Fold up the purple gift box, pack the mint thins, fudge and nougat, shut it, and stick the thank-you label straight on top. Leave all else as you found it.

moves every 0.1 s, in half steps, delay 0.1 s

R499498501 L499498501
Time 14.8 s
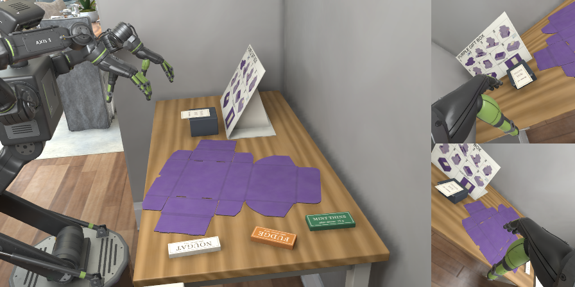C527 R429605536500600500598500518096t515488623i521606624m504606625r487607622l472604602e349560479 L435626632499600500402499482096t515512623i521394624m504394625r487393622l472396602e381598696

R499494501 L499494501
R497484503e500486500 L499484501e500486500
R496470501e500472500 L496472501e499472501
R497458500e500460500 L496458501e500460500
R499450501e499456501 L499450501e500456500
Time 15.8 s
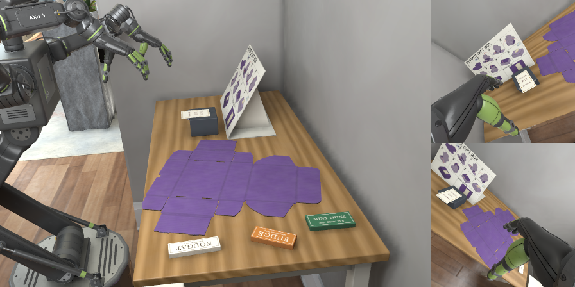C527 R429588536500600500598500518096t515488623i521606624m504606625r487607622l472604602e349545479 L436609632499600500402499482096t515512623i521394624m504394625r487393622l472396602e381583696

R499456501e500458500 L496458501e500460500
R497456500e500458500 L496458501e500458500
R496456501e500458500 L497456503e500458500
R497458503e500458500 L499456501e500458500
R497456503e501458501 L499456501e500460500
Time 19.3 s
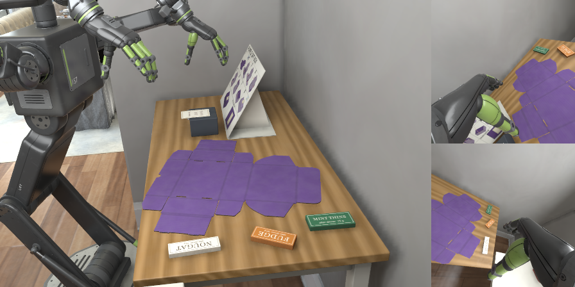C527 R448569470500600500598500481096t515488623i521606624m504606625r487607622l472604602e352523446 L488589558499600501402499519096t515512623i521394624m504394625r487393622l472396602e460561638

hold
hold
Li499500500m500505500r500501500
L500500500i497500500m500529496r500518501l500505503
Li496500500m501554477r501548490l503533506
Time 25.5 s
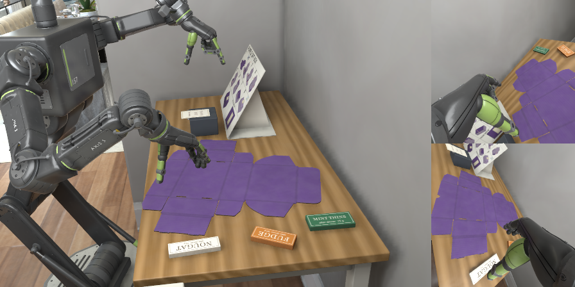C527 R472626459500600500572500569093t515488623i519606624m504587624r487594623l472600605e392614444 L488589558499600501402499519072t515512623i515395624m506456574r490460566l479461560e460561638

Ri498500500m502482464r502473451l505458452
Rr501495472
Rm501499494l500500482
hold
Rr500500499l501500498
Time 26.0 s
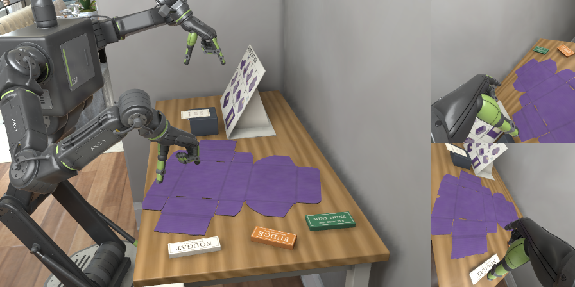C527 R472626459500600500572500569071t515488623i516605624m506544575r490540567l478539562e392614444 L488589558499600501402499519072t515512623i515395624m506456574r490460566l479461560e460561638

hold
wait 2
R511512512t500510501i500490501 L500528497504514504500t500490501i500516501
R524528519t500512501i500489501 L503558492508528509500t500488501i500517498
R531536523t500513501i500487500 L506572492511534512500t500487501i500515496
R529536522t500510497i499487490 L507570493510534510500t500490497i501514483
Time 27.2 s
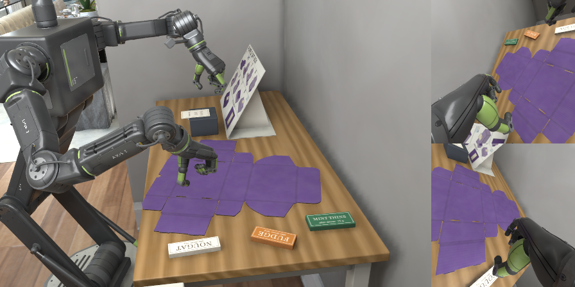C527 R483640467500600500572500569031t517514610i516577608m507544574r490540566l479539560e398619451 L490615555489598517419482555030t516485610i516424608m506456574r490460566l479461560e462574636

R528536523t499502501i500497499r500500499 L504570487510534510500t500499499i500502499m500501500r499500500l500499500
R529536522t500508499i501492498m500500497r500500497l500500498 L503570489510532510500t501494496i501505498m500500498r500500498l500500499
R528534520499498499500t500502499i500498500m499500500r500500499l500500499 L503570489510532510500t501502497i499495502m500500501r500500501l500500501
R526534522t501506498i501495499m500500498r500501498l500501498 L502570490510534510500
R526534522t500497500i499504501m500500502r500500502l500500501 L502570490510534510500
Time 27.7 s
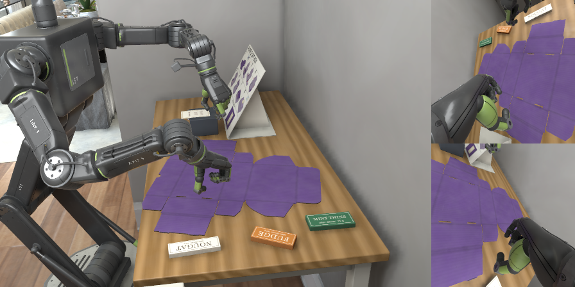C527 R491650472500600500572500569021t516521607i517571606m506544573r490540565l479539559e404621457 L491634552487594530442468575021t516479607i517430606m506456573r490460565l478461559e463582630

R526534522m500500501 L504570490510532510500t500501500m500500501
R525532520 L503570489510532510500
R522528517 L502568490510532507500
R520522514 L500564492510530507500e498524452
R514520514 L502556493507526507500e497520456
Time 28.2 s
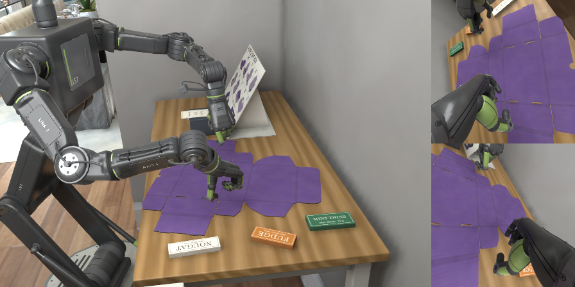C527 R499660477500600500572500570026t516518607i516575607m506544574r490540566l478539560e409622463 L492654549489589543471455585026t516482607i516425608m506457574r490460566l478461560e463591619

R512516513 L502546493506522506500
L500526497503514503500
R501500504
hold
hold
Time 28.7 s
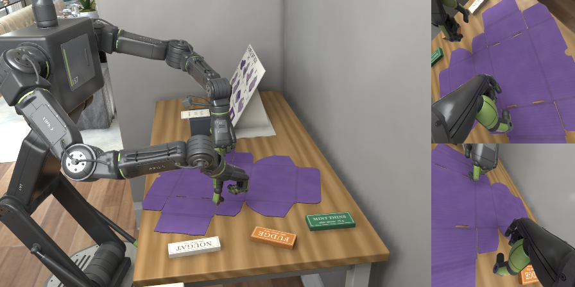C527 R502663479500600500572500570026t516518607i516575607m506544574r490540566l478539560e412622465 L493664547492587549487450586026t516482607i516425608m506457574r490460566l478461560e462595611

hold
hold
hold
L497496503
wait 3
Li504506503
Li504509500
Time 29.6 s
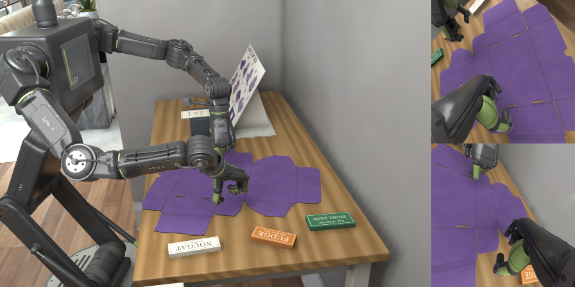C527 R502663479500600500572500570026t516518607i516575607m506544574r490540566l478539560e412622465 L493663548492587549487450586026t516482607i516425608m506457574r490460566l478461560e462594611

Li504511496
Li503511495
Li502511494
Li501510494
Li500509493
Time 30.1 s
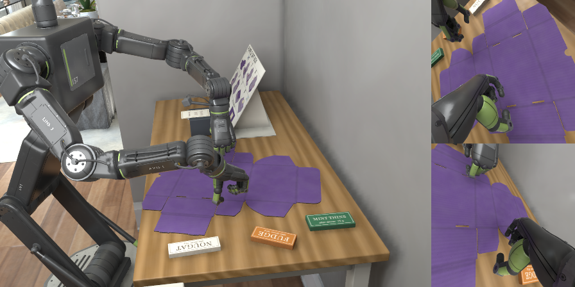C527 R502663479500600500572500570026t516518607i516575607m506544574r490540566l478539560e412622465 L493663548492587549487450586018t516482607i522442603m506457574r490460566l478461560e462594611

Li499508493
Li499508492
Li499507492
Li499506492
Li499506491
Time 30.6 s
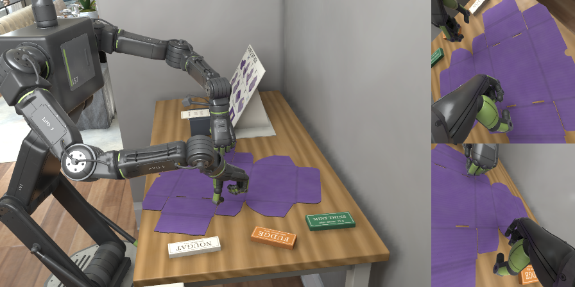C527 R502663479500600500572500570026t516518607i516575607m506544574r490540566l478539560e412622465 L493663548492587549487450586011t516482607i521455591m506457574r490460566l478461560e462594611

Ri504494503 Li499505491
Li499504491
Ri504489496 Li500504491
Ri503489495 Li500503491
Ri502489495 Li500502491
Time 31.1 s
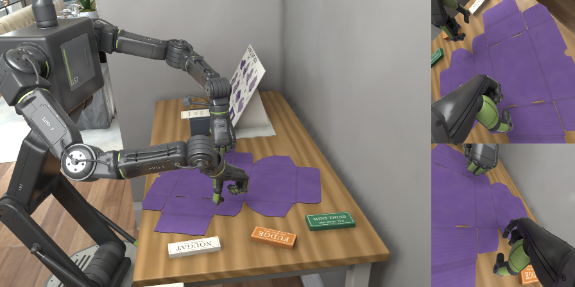C527 R502663479500600500572500570021t516518607i521566607m506544574r490540566l478539560e412622465 L493663548492587549487450586008t516482607i520462577m506457574r490460566l478461560e462594611

Ri501490494 Li500500493
Ri500491493 Li500499495
Ri499491493 Li500498496
Ri499492493 Li500497497
Ri499493492 Li500497497
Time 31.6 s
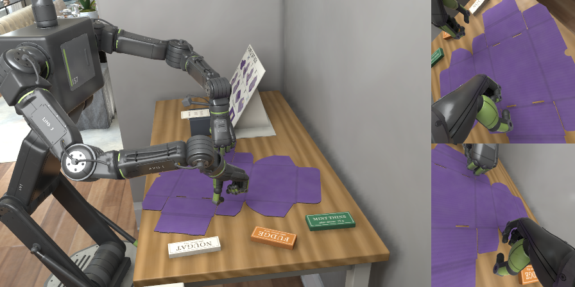C527 R502663479500600500572500570014t516518607i521551597m506544574r490540566l478539560e412622465 L493663548492587549487450586008t516482607i520462567m506457574r490460566l478461560e462594611

Ri499493492 Li501497498
Ri499494492 Li501498498
Ri499495491
R497502503i499495491 L497504503
R497534503i500496491 L497540500
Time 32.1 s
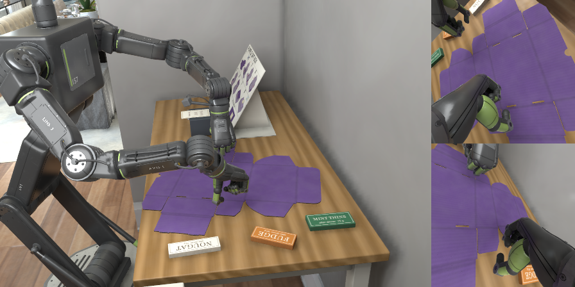C527 R502663479500600500572500570009t516518607i520541584m506544574r490540566l478539560e412622465 L493663548492587549487450586010t516482607i521458563m506457574r490460566l478461560e462594611

R500568503i500497491 L499578499
R500570503i500497491 L500582497
R499550504i500499492 L500560497
R497524503i500500494 L497530500
R497508503i500502496
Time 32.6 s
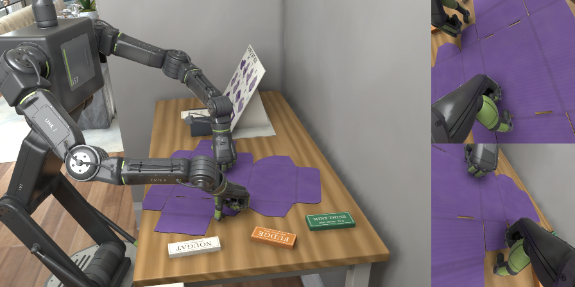C527 R502678479500600500572500570006t516518607i520536570m506544574r490540566l478539560e412624469 L493679546492587548487451586009t516482607i521458563m506459572r490460566l478461560e459602606

Ri500502497
Ri500503497
R501500504i500503497 L496514507
R503502517 L496518507
R505502528i501502499 L496520507
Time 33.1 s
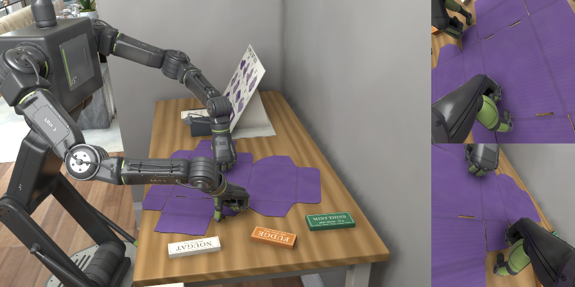C527 R502678480500600500572500569009t516518607i520541565m506544574r490540566l478539560e413625470 L493679546493588547486453587008t516482607i521458563m506459571r490460566l478461560e459603607

R504494524504500499500
R503482514509500497500i500501499 L496520510
R503472511511500497500
R503466514514500497500
R504464518518500496500
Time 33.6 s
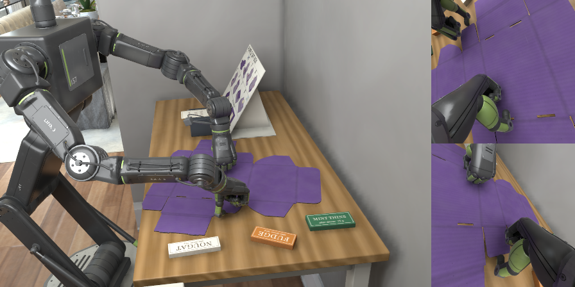C527 R502675483501600505572495569011t513516608i520542563m506544574r490540566l478539560e413625470 L493679545494589546486453587008t516482607i521458563m507460570r490460566l478461560e459603607

R505462523521500496500
R505460531524500496500
R508462540526500495500
R509468547521500496500
R509478555517500497500
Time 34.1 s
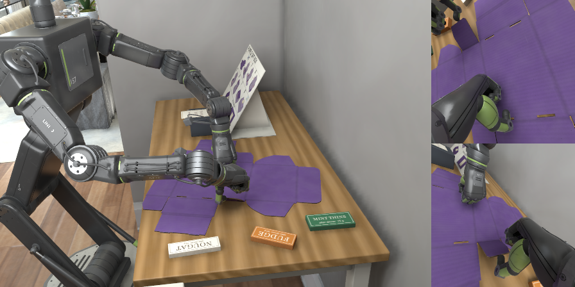C527 R503664488506597524571479567011t513516607i520542563m506544574r490540566l478539560e413625470 L493679545494588546486453587008t516482607i521458563m507460570r490460566l478461560e459603607

R510490562
R512506564
R510526562496500501500
R509544555487500504500
R509540547480500502500
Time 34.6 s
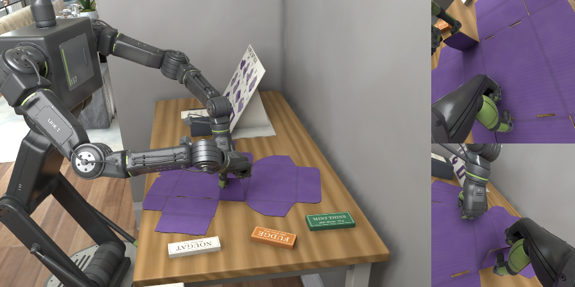C527 R506663503505596527571478567009t516518607i520542563m506544574r490540566l478539560e415626475 L493679546494589546486454588008t516482607i521458563m506460570r490460566l478461560e459603607

R508538540473500504500
R504542533472500505500
R505538526473500504500
R503526514483500503500
hold
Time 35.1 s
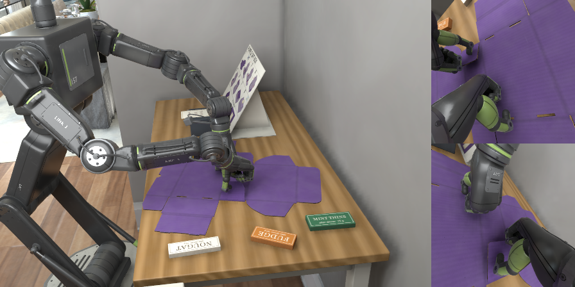C527 R508674511501600504572497570009t516518607i520542563m506544574r490540566l478539560e418627482 L493679546494589546486454588008t516482607i521458563m506460570r490460566l478461560e459603607

hold
hold
hold
hold
R501500499
R501502499
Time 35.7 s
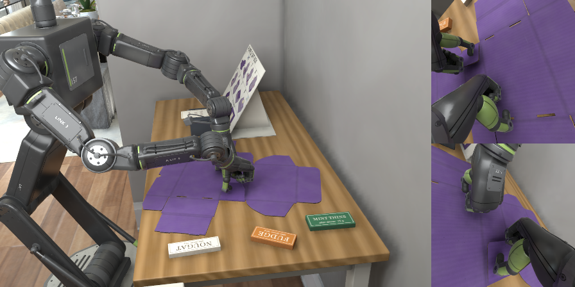C527 R508674511501600503572497570009t516518607i520542563m506544574r490540566l478539560e418627483 L493679546494589546486454588008t516482607i521458563m506460570r490460566l478461560e459603607

hold
hold
hold
R500452500
R499410499
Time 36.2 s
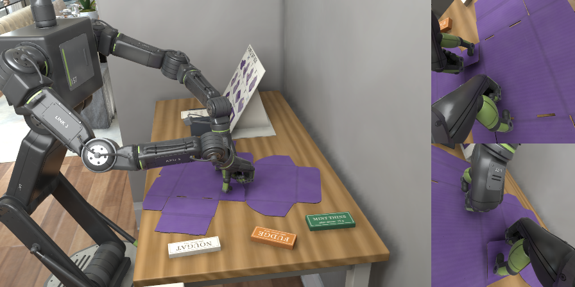C527 R508674510500600503572498570009t516518607i520542563m506544574r490540566l478539560e418627483 L493679546494589546486454588008t516482607i521458563m506460570r490460566l478461560e459603607

R483402491
R458424482
R430468473
R410506467499500501500
R399526464
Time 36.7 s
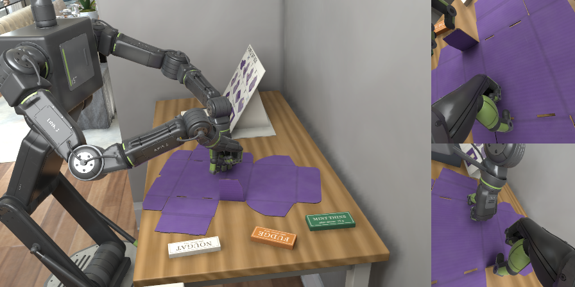C527 R497656506501600503572497569009t516518607i520542563m506544574r490540566l478539560e413627474 L493679545494589546486454588008t516482607i521458563m506460570r490460566l478461560e459603607

R397528463
R397530463499500501500
R399530464
R400528466
R400528466499498501500
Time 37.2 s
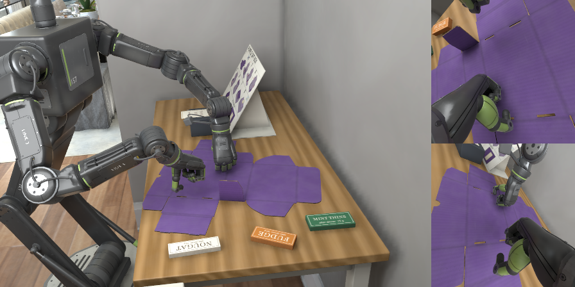C527 R470664496502600501572498569009t516518607i520542563m506544574r490540566l478539560e386635461 L493679546494589546486454588008t516482607i521458563m507460570r490460566l478461560e459603607

R404538467
R416548473499500504500
R448554489
R480556502499500501500
R498536507
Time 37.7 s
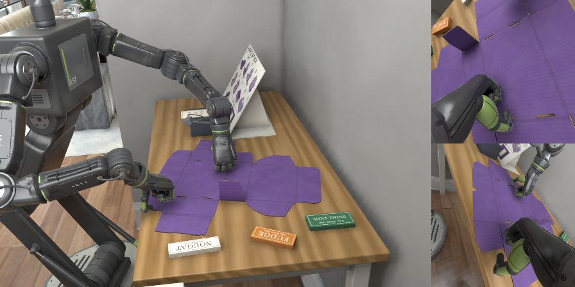C527 R450676489500600500572500570009t516518607i520542563m506544574r490540566l478539560e362634454 L493679546494589546486453587008t516482607i521458563m507460570r490460566l478461560e459603607

R503512503
R501506501
hold
R501506504
R504506516
R507504527
R505494523506500500500
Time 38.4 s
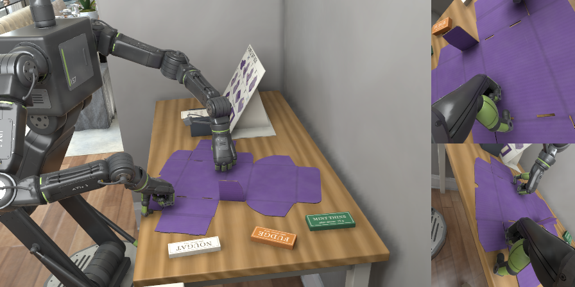C527 R450678491500600499572500569009t515518607i520542563m506544574r490540566l479539560e362635456 L493679546494589546486453587008t516482607i521458563m507460570r490460566l478461560e459603607

R503484514510500499500
R503474511511500497500
R504468513514500497500
R504464516518500496500
R507460519521500496500
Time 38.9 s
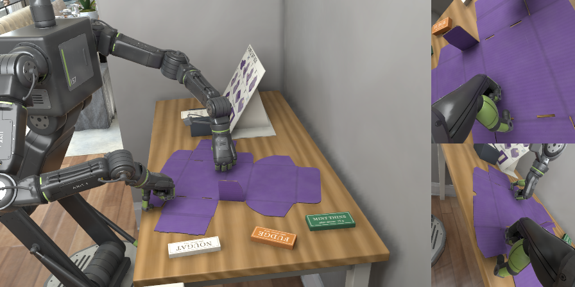C527 R450674493501600507572494570012t514516608i520542563m506544574r490540566l479539560e362635456 L493679546494588546486453587008t516482607i521458563m507460570r490460566l478461560e459603607

R508460526524500496500e498508510
R509462533526502495500
R511468543521502496500
R512472544514500497500
R510478548510500499500
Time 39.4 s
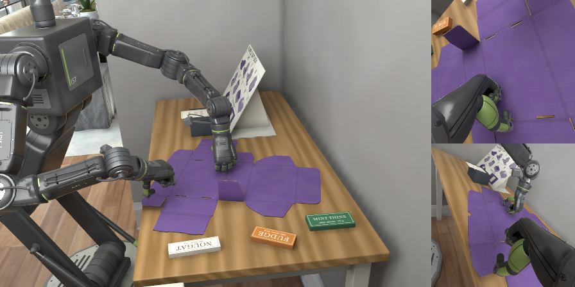C527 R452664501505596526571478566010t516518607i520542563m506544574r490540566l479539560e362636458 L493679546494589546486454587008t516482607i521458563m507460570r490460566l478461560e459603607

R510488551503500500500
R512508553494500500500
R512526553486500503500
R509536547479500504500
R506540538473500504500
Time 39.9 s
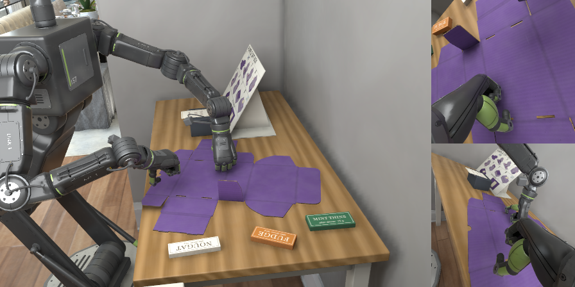C527 R455665514505597526571479567010t516518607i520542563m506544574r490540566l479539560e367640463 L493679546494589546486454587008t516482607i521458563m507460570r490460566l478461560e459603607

R505544531472500505500
R507540524474500505500
R504524513483500503500
R501508504
hold
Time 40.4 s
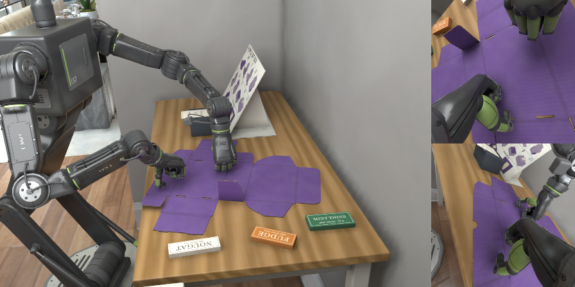C527 R456675520501600504572497569010t516518607i520542563m506544574r490540566l479539560e373643470 L493679546494589546486454587008t516482607i521458563m507460570r490460566l478461560e459603607

hold
R500456503
R499416501500502500500
R497406486e527488485
R492428466499502501500
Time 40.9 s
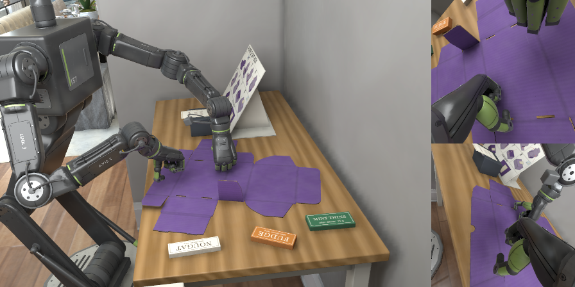C527 R456666521502600503572496569010t516518607i520542563m506544574r490540566l479539560e376642468 L493679546494589546486454587008t516482607i521458563m507460570r490460566l478461560e459603607

R487476440497502503500
R483520419
R480544411499500501500
R480548413497500500500
R483556422
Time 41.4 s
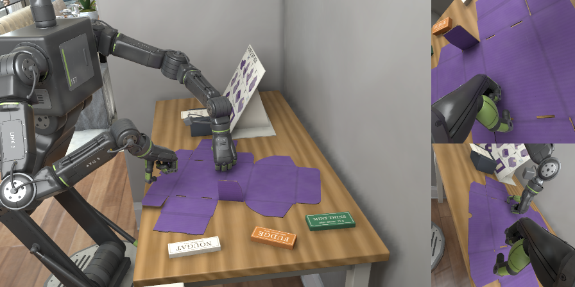C527 R452662504501600502573498568010t516518607i520542563m506544574r490540566l479539560e370637459 L493679546494589546486454587008t516482607i521458563m507460570r490460566l478461560e459603607

R487564435497500500500e459490489
R494564465e474504505
R499554493499500501500e488510514
R500532506
hold
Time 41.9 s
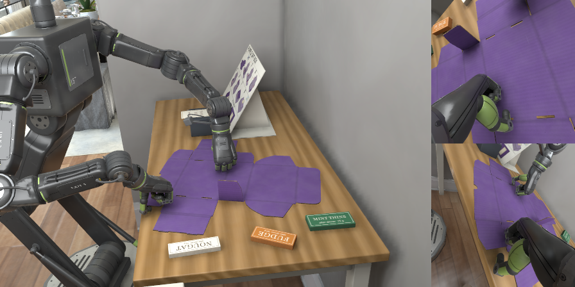C527 R449678490500600500573499568010t516518607i520542563m506544574r490540566l479539560e360636457 L493679546494589546486454587008t516482607i521458563m507460570r490460566l478461560e459603607

hold
hold
R504506521
R506504535
R505496531504500499500
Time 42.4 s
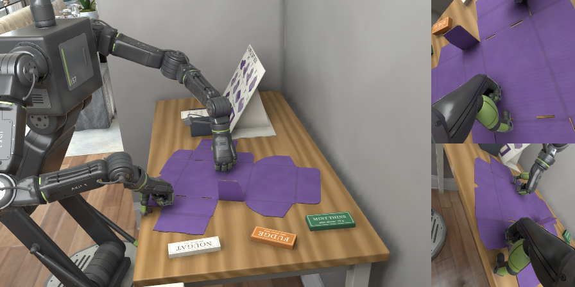C527 R449678492500600500573500568009t515518607i520542563m506544574r490540566l479539560e361636457 L493679546494588546486453587008t516482607i521458563m507460570r490460566l478461560e459603607

R503484517507500499500
R503474506511500497500
R503470503514500497500
R501468507518500496500
R504464513521500496500
